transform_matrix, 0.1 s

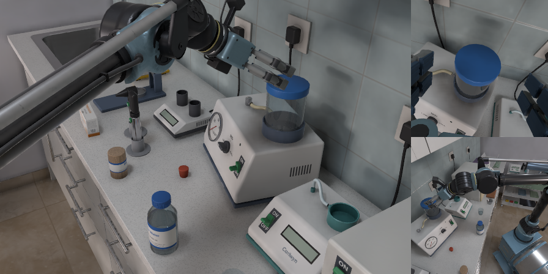R 550 692 341, 57 61 -55, 74 -68 0, 120. Camera 626 -154 711, -20 82 -54, 97 24 0
matrix: 0.370 0.736 0.568 0.550 0.404 -0.677 0.615 0.692 0.837 0.002 -0.547 0.341; gripper: 0.120

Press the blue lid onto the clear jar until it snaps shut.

matrix: 0.370 0.736 0.567 0.520 0.404 -0.677 0.615 0.660 0.837 0.002 -0.548 0.353
